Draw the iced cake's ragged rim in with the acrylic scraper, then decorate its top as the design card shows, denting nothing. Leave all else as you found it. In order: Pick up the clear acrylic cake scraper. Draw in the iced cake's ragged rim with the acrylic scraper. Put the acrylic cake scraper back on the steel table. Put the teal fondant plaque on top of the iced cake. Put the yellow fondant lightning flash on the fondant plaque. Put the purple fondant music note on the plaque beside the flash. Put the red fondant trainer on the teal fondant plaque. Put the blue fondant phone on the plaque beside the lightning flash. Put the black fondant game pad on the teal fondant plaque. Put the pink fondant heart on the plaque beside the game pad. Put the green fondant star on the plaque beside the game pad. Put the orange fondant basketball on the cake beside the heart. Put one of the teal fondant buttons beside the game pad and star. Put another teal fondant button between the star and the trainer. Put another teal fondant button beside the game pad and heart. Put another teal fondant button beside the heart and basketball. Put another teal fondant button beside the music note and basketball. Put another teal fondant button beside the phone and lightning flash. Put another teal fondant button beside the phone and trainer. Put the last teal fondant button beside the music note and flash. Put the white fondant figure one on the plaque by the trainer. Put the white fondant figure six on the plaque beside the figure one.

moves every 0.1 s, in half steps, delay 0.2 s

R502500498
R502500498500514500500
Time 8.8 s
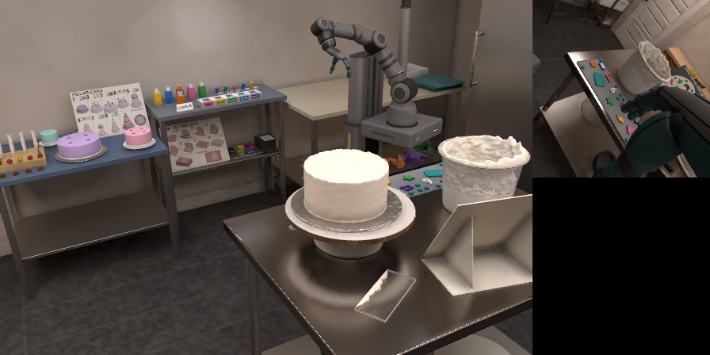C525 R580633798500600500568500426081t513490603i518589604m503589605e627611846

R502500498500534498500
R502498500498554498500
R502498500498562498500
R502498500496564501500
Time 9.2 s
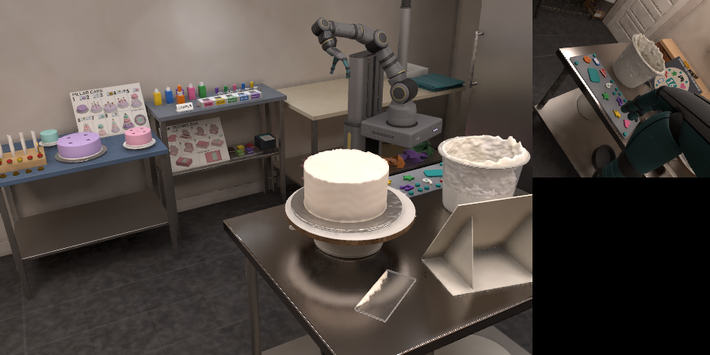C525 R580633798501600500558499419081t513490603i518589604m503589605e629610847

R502498498496562499500e584464469
R502498500496558499500
R502500498498552498500e571474447
R500502498500546498500e555486477
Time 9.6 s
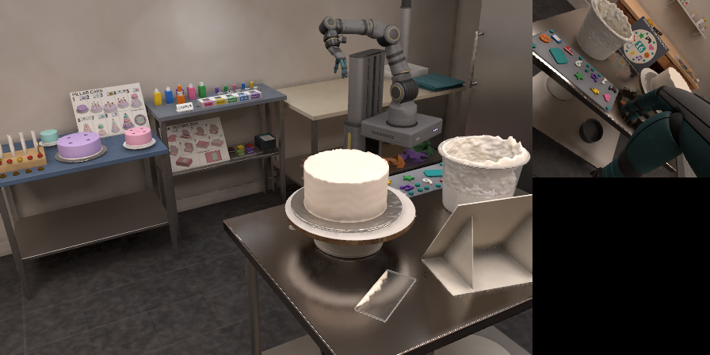C525 R580633798500600497523497403081t513490603i518589604m503589605e643604846

R500504500500548498500
R500500502498554500500
R502498502496560503500
R506494497496562503500
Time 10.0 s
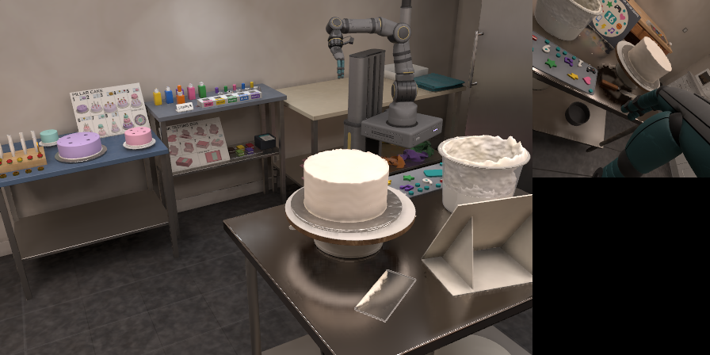C525 R580634798501600496493496400081t513490603i518589604m503589605e653600841

R505496495496564503500
R503498495496562503500
R502498498498548502500
hold
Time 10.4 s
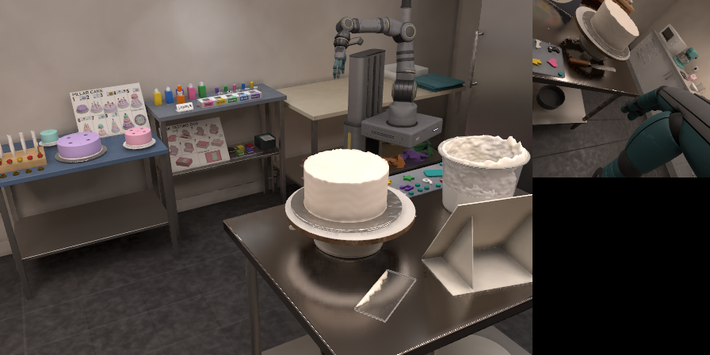C525 R580633798498600495456494410081t513490603i518589604m503589605e662602850

hold
hold
R502500498500500500500
hold
hold
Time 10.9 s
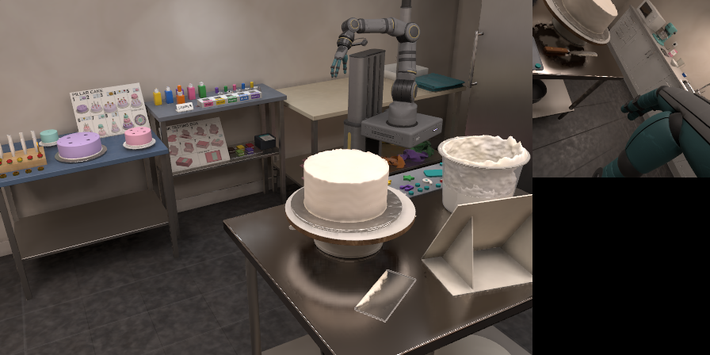C525 R580633798496600494442493419081t513490603i518589604m503589605e666603852

B500499500
B498495500
B497490500
B495485500
B494481500
B492476500
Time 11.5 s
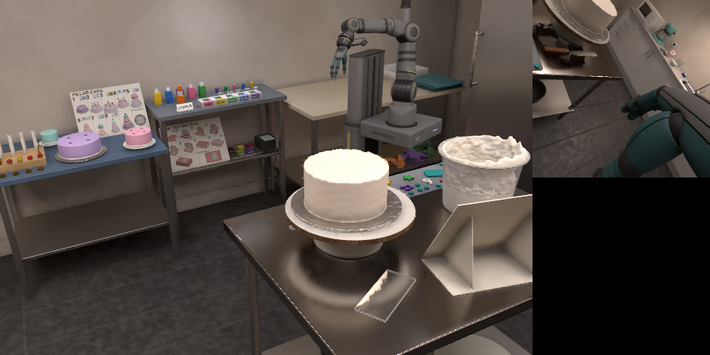C525 R579633798496600494442493419081t513490603i518589604m503589605e665603851

B491472501
B489467501
B488463501
B486458500
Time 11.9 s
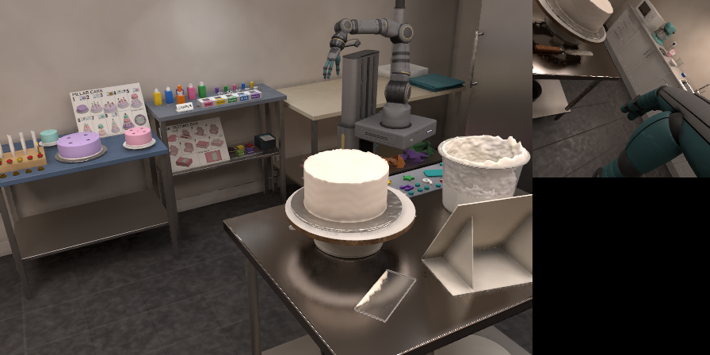C525 R570633794496600494442493419081t513490603i518589604m503589605e656603847

B485454500
B484450500
B483447501
B482444501
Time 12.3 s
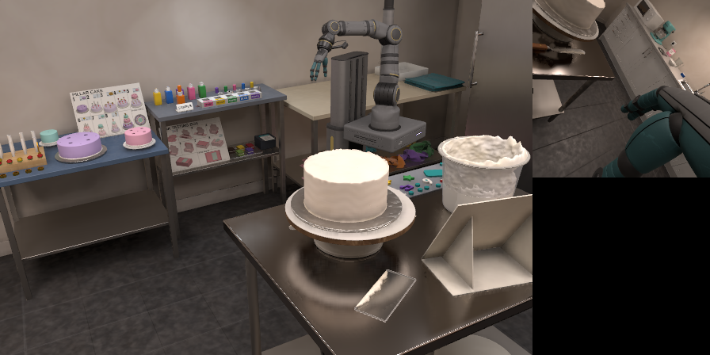C525 R555633787496600494442493419081t513490603i518589604m503589605e641603840

B481440501
B480437501
B479434501
B478432501
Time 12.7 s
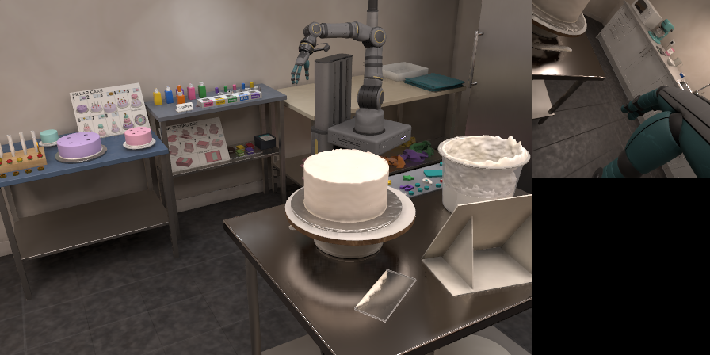C525 R534633777496600494443493418081t513490603i518589604m503589605e620603830

B477429500
B476427500
B476426501
B476425501
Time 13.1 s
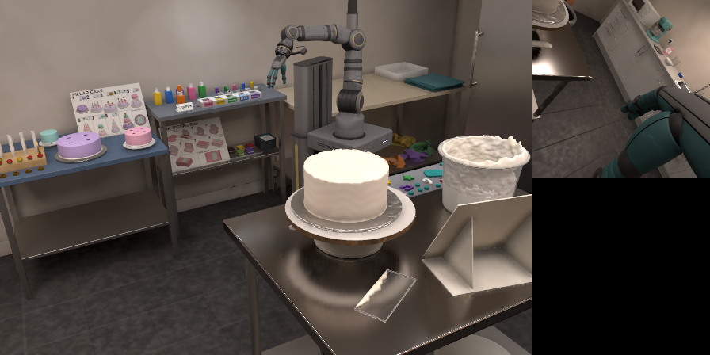C525 R508633764496600494443493418081t513490603i518589604m503589605e594603818

B475423501
B475422501
B475422501
B475422501
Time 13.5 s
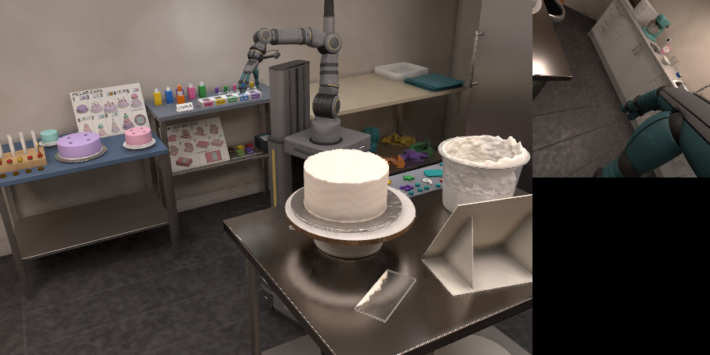C525 R480633751496600494443493418081t513490603i518589604m503589605e565603805

B474421501
B475422501
B475423501
B475424501
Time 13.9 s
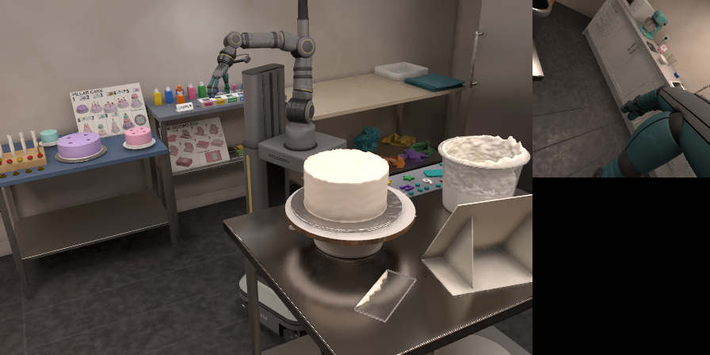C525 R450633737496600494443493418081t513490603i518589604m503589605e536603791

B475425501
R500500498 B476426501
B477428501
B478430501
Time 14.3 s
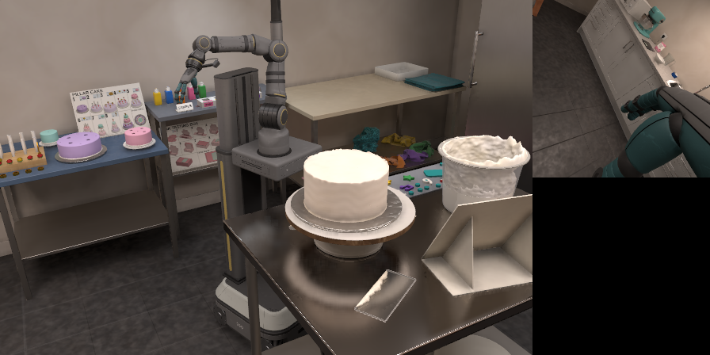C525 R421633723496600494443493418081t513490603i518589604m503589605e506603778

B479433501
B479436500
B480439500
B481442501
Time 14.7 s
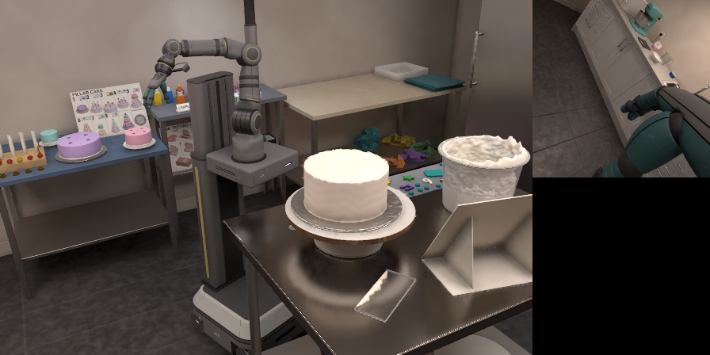C525 R394633710496600494444493418081t513490603i518589604m503589605e480603765

B482445501
B483448501
B485452500
B486456500
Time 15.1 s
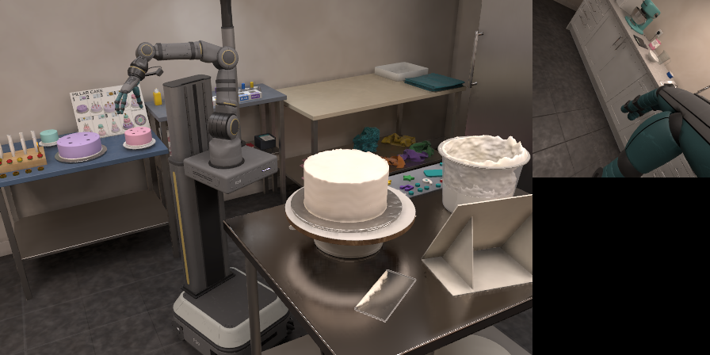C525 R372633699496600494444493418081t513490603i518589604m503589605e458603754

B487460500
B488465501
B490469501
B492474500
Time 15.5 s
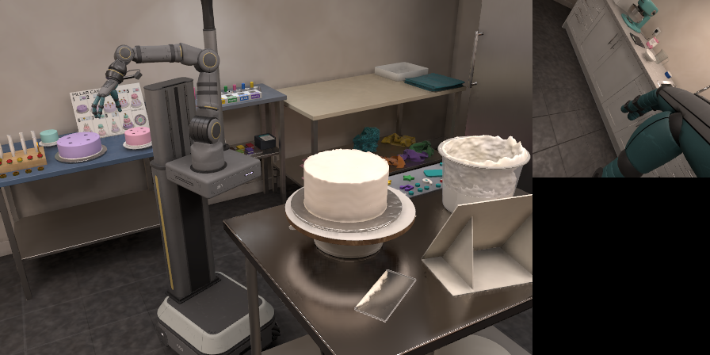C525 R355633691496600494444493418081t513490603i518589604m503589605e440603746

B493478500
B495483500
B496488500
B498493500
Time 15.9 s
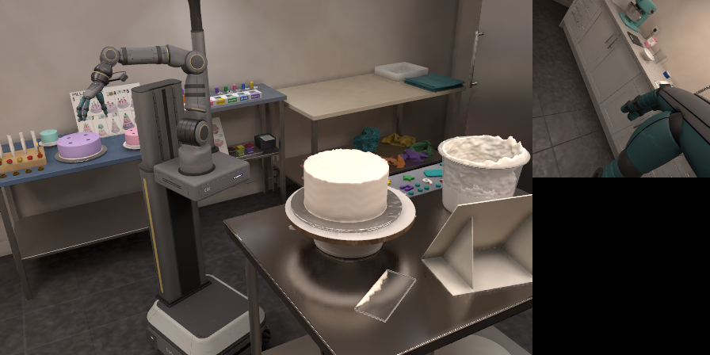C525 R345633686496600494444493418081t513490603i518589604m503589605e430603741

B499496501
B500495505
B500490513
B500482522
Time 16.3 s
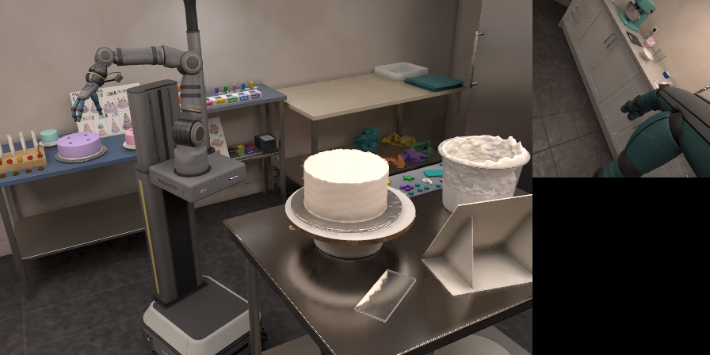C525 R341633684496600494444493418081t513490603i518589604m503589605e427603739

B500474531
B501467539
B502461547
B502455554
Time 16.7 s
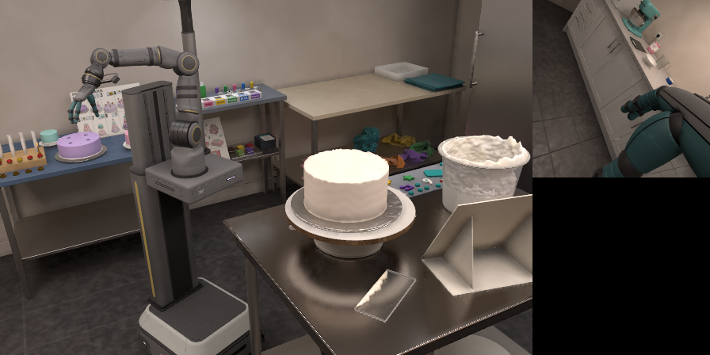C525 R340633676496600494448493415081t513490603i518589604m503589605e421603736

B503449561
B503444567
B504439573
B504435578
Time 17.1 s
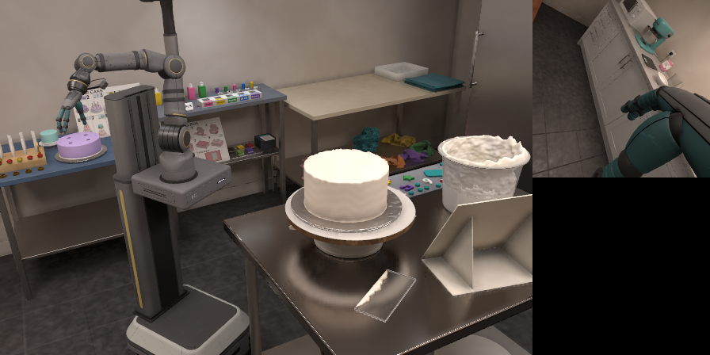C525 R336633654497600493461493408081t513490603i518589604m503589605e409603724

B505432583
B506429586
B506427588
B506425590
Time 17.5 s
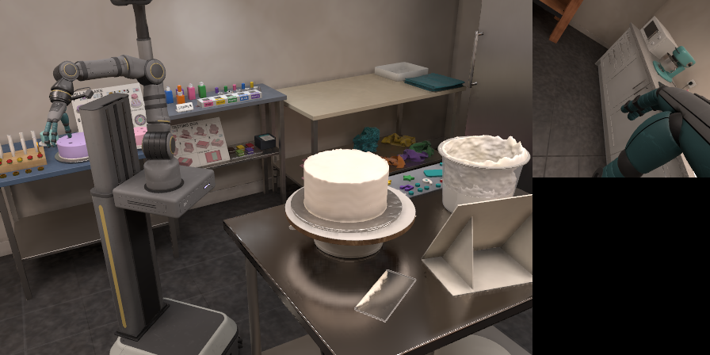C525 R338633620499600493482493402081t513490603i518589604m503589605e394603705

B506425591
B506425591
B506426590
B506427588
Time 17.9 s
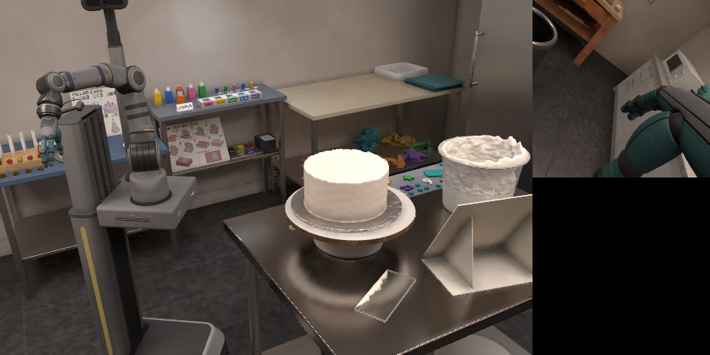C525 R348633582500600493506493400081t513490603i518589604m503589605e382603678

B506429585
B505432581
B504436577
B504441572
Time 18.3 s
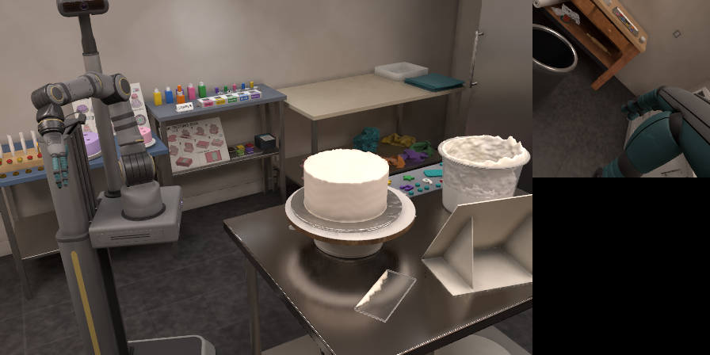C525 R367633548502600493530493405081t513490603i518589604m503589605e377603650

B504446566
B503451559
B502456552
B501462545
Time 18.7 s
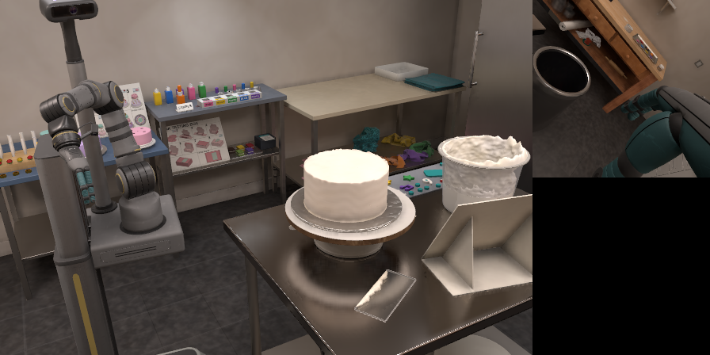C525 R389633525503600494549493413081t513490603i518589604m503589605e378603626

B501469537
B501477529
B500484520
B500491511
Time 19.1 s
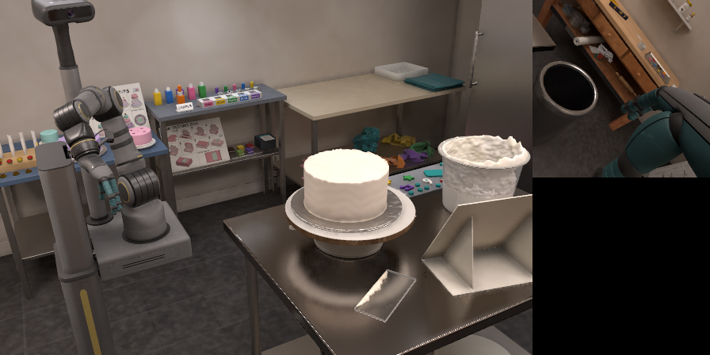C525 R406633512504600495560493420081t513490603i518589604m503589605e381603611

hold
hold
hold
hold
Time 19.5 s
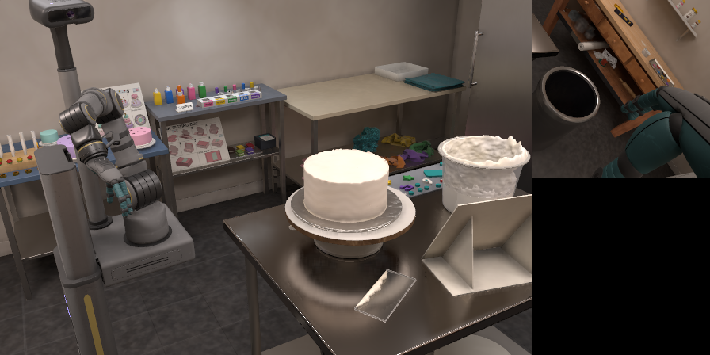C525 R411633509504600495563493423081t513490603i518589604m503589605e382603607

hold
hold
hold
B500498500
B502490499
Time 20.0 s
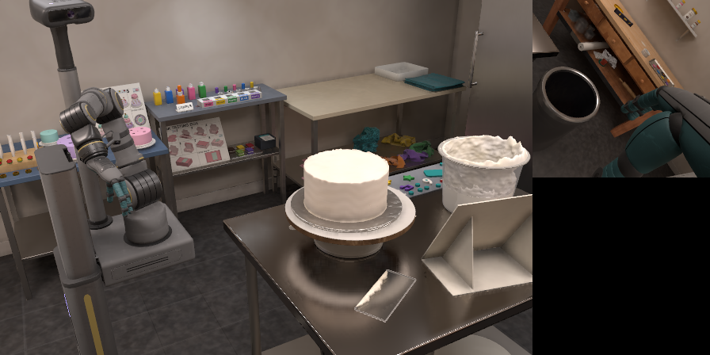C525 R411633509504600495563493422081t513490603i518589604m503589605e382603607

B504479498
B507467497
B508457497
B510448496
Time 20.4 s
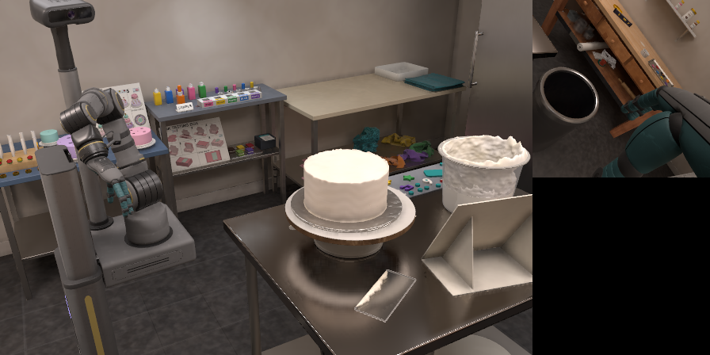C525 R412633507505600494563493422081t513490603i518589604m503589605e385603604

B511440495
B513434495
B513430495
B513429494
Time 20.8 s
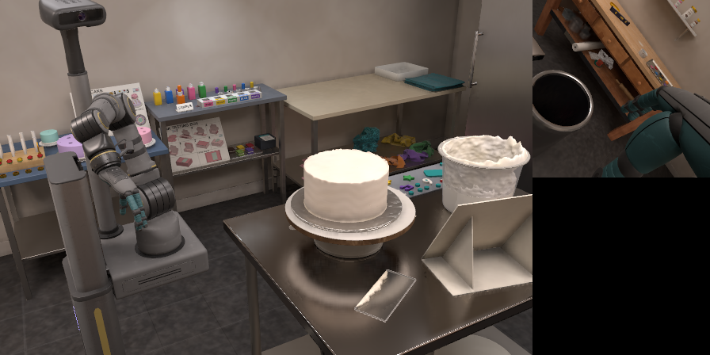C525 R424633490504600494562493422081t513490603i518589604m503589605e397603588

B513428494
B513430494
B513434495
B512440495
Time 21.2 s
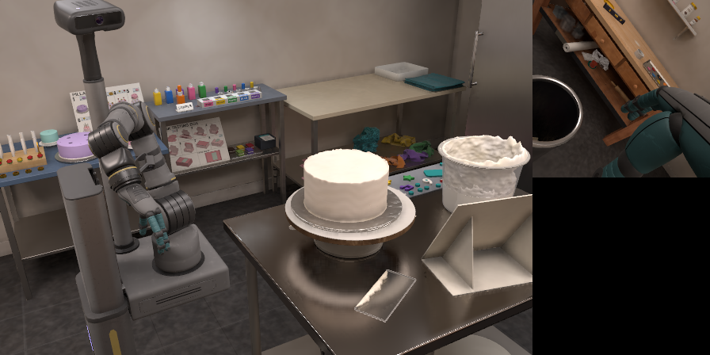C525 R439633467504600494560493421081t513490603i518589604m503589605e414603565

B510448496
B508457496
B506467497
B504478498
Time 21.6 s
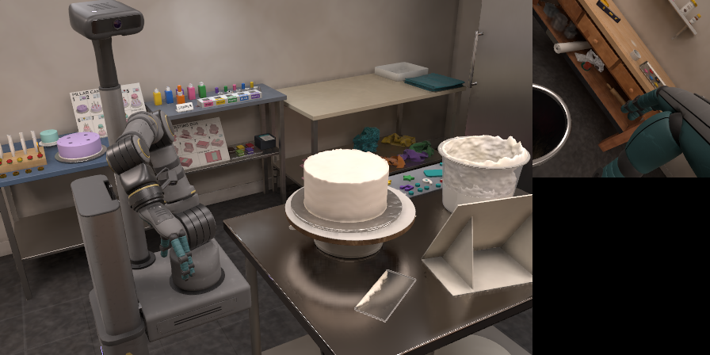C525 R454633446504600495559493420081t513490603i518589604m503589605e429603545

B502490499
hold
hold
hold
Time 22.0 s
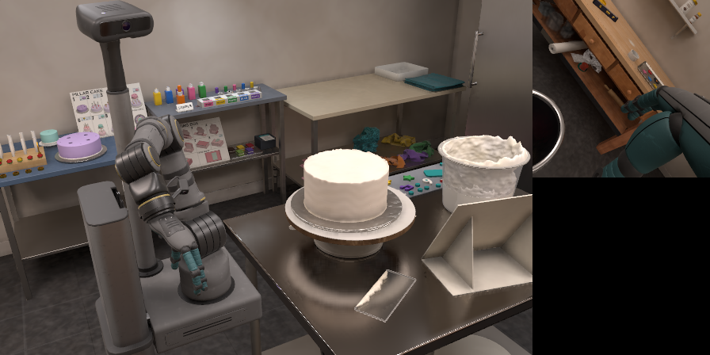C525 R459633438504600495559493419081t513490603i518589604m503589605e435603537

hold
hold
R502506502e500508500
R502520502e500520500
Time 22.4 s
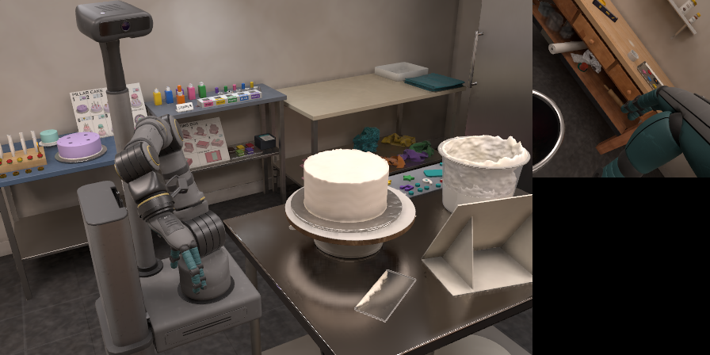C525 R458633438504600494559493419081t513490603i518589604m503589605e435603537

R502538500e500536500
R504552499e498546500
R504558499e498550500
R504558501e498550502
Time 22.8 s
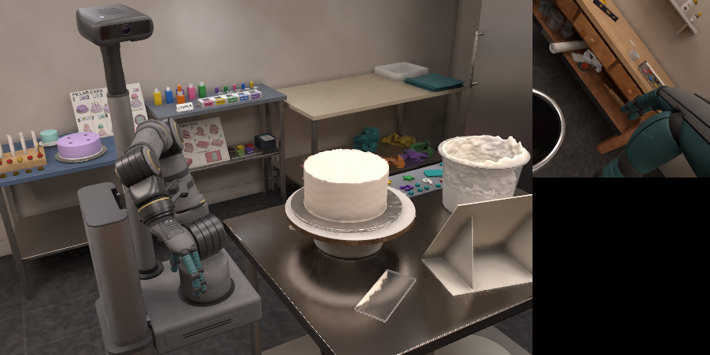C525 R458636438504600494559493419081t513490603i518589604m503589605e435606537

R502552502e500550502
R502548502e500550500
R502548500e500550500
R502548500e500550500
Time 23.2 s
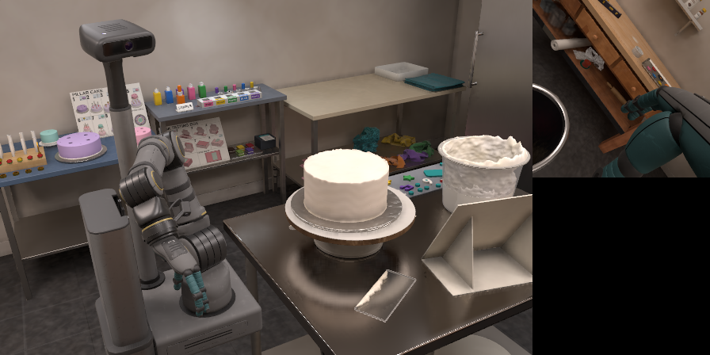C525 R458646438504600494559493419081t513490603i518589604m503589605e435614538

R502550500e500550500
R502548502e500550500
R504540501e502550500
R504526501e502540498
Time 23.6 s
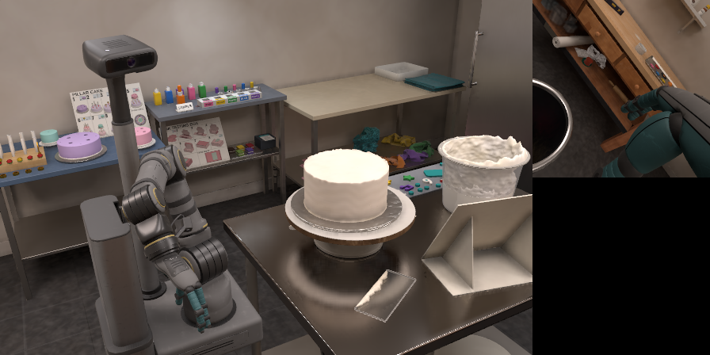C525 R458655438504600494559493419081t513490603i518589604m503589605e435623537

hold
R502502500
hold
hold
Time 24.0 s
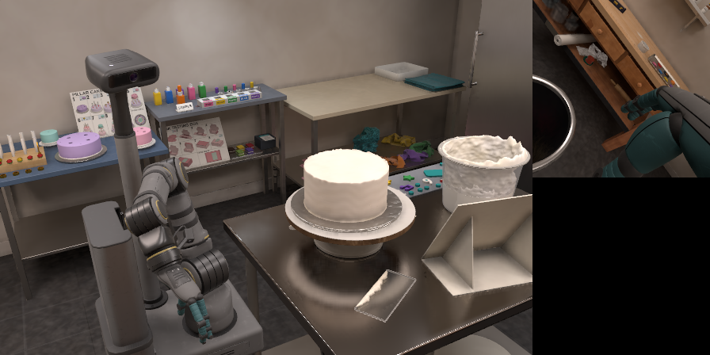C525 R458661439504600494559493420081t513490603i518589604m503589605e435631537

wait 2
Rt500497499i500504498m500502499
Rt500490495i500511494m500507496
Rt500484491i500514492m500514492
Rt499483488i500519487m500517489
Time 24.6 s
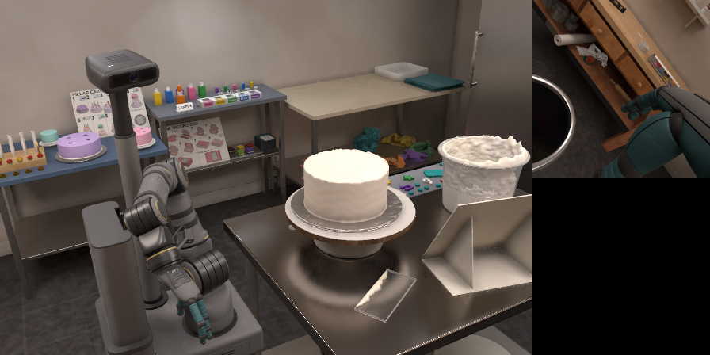C525 R458661438504600494559493419081t513488603i518590604m503591605e435630537

Rt499488490i500515488m500512491
Rm500509493
hold
hold
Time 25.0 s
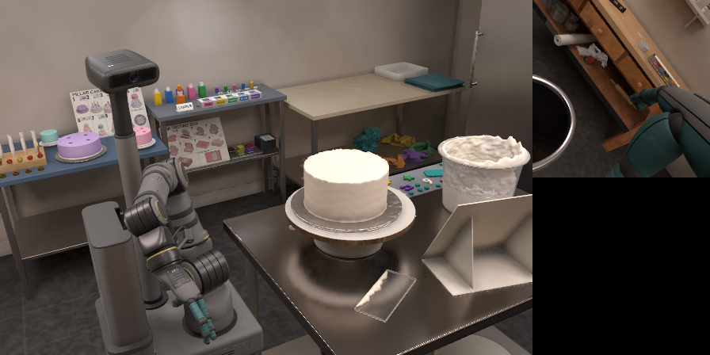C525 R458661438504600494559493419081t512470591i518608594m503607594e435630537

R504500499t501499499
R512504500502500502500
R536512497505500503500
R571524498509502506500e510494480
R612536498512502510500e515492471
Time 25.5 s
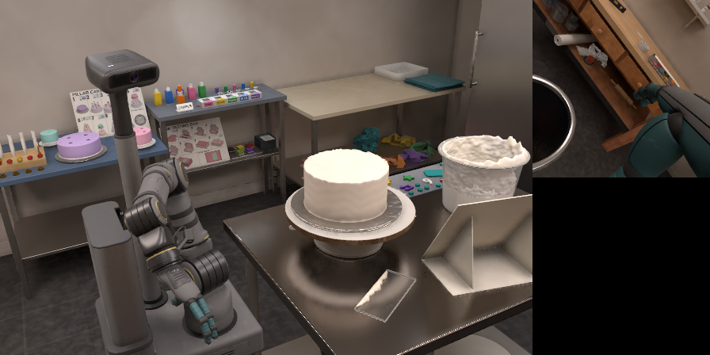C525 R459661438504600495559493419081t512469589i518610590m503611591e435630537

R651550509513502514500e523490461
R686562523509502517500e534488457
R713574548505500517500e544490457
R729582577499496515500e555490459
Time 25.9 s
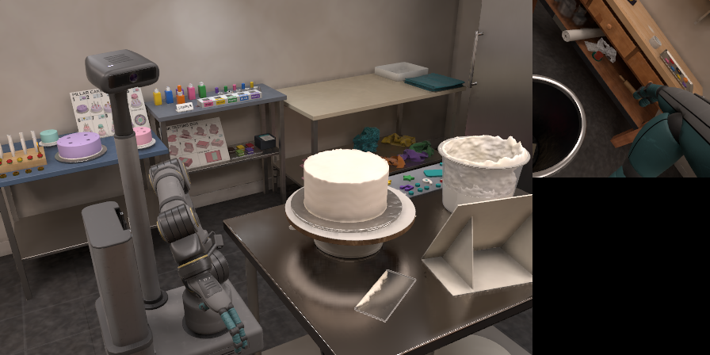C525 R475667438499600501558502419081t513468589i518610590m503611591e438629532

R736588613494490509500e563494467
R733592650490484502500e567496477
R717594682491480494500
R688594708494476489500
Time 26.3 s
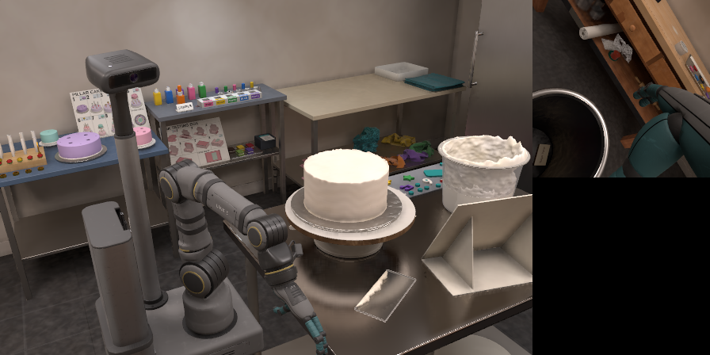C525 R513680449489599503559509419081t513468589i518610590m503611591e447627525

R653590717497472486500
R615582714501472485500
R580570692505474485500
R550554659508478486500
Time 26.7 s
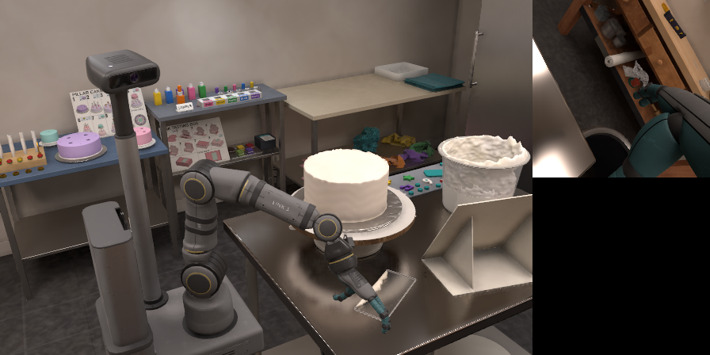C525 R548697483492600496569503428081t513468589i518610590m503611591e459627523

R528538613506484491500
R512522563505490495500
hold
R501502504
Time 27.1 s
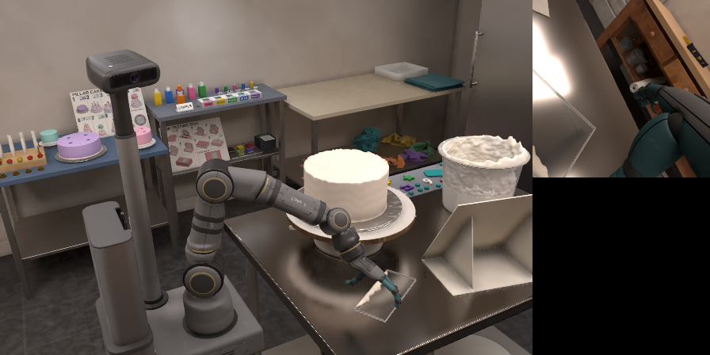C525 R560708513500600498579499438081t513468589i518610590m503611591e466628526

hold
hold
hold
hold
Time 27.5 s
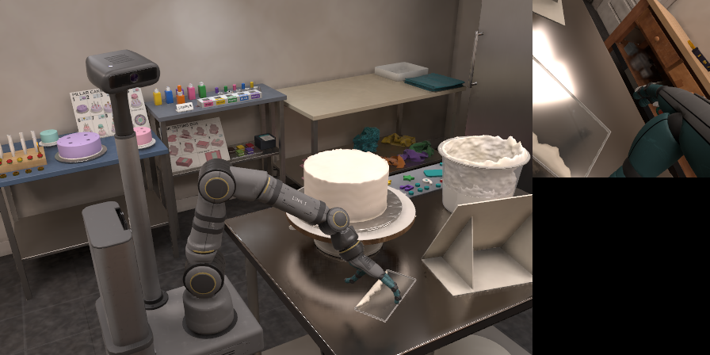C525 R560709516501600500580499440081t513468589i518610590m503611591e466628526

hold
R502500498
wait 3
R509510506t500503503i500497503m500496503
R517524513t500508507i500491507m500491507
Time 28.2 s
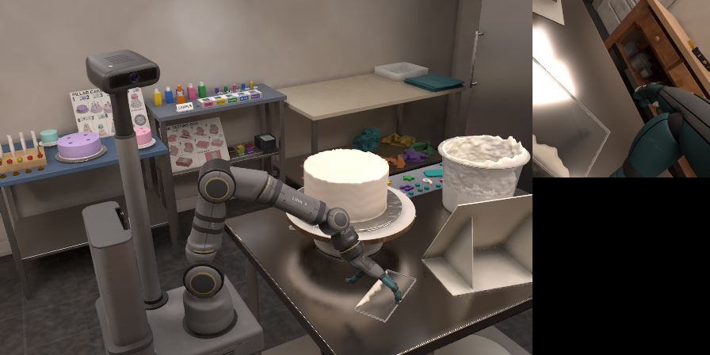C525 R560709515501600500580499440081t513468589i518610590m503611591e466628526

R520540519498500502500t500512509i500488509m500488508
R518548519t500508506i500495502m500497500
R511548512t500497497i500498501m500498501
R505544505t500499499i500498502m500498502
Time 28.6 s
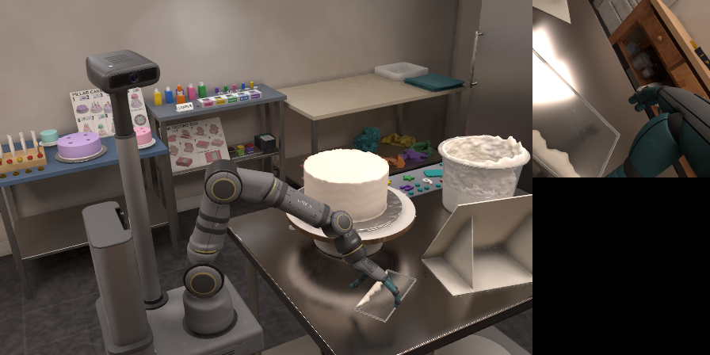C525 R563713518500600499580499440081t513477596i518601597m503602598e470629526

R502534500t500498499i500498502m500497503
R502524500t500502501i500497502m500497502
R502514500t500504503
R500508500t500510504i500492503m500496501
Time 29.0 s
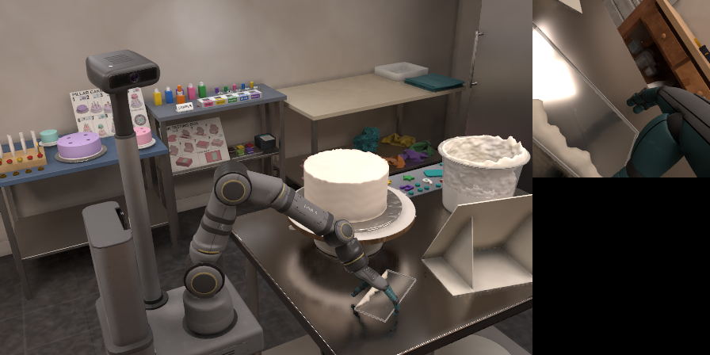C525 R564721519500600499580499440081t513476596i518599598m503600599e475631527

Rt500501501i500500501m500500501
R500502500t500503501i500499500m500499500
Rt500510504i500495502m500496501
Rt500499500i500501499m500501500
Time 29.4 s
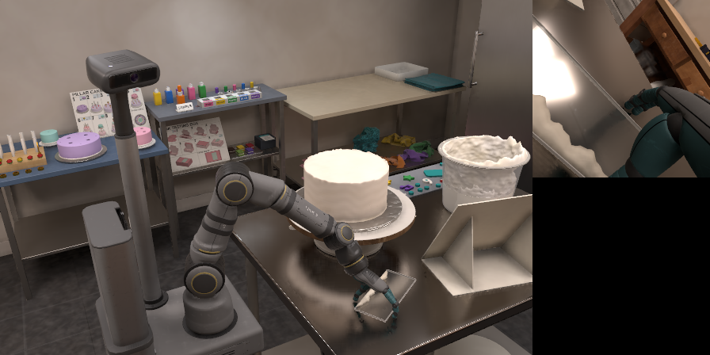C525 R564722519500600499580499439081t513482599i518596600m503598600e476631527

Ri500503499m500502500
Rt500497499i500502500m500500501
Rt500506503i500494504m500493504
Rt500511505i500489506m500488505
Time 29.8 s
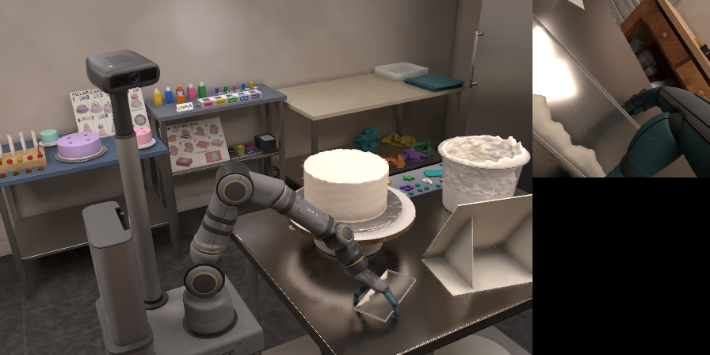C525 R564722519500600499580499440081t513482599i518597600m503598600e476631527

Rt500509504i500491504m500492503
Rt500503501i500497501m500498501
R500502500t500507501i500496501m500497500
Rt500508502i500495502m500497501
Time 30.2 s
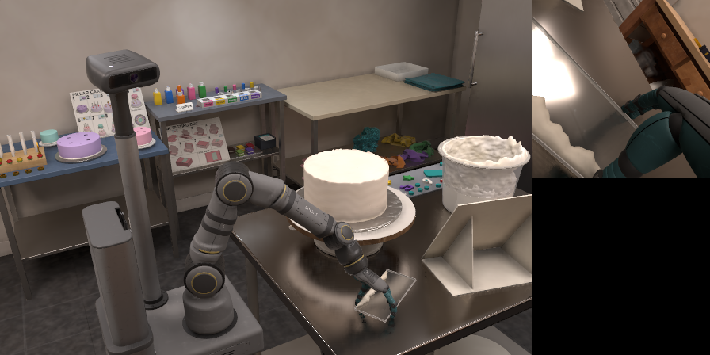C525 R564722519501600499580499440081t513490603i518588604m503591604e476631527

hold
Rm500497501
Rt501510503i500490503m500493502
R500504498m500493501
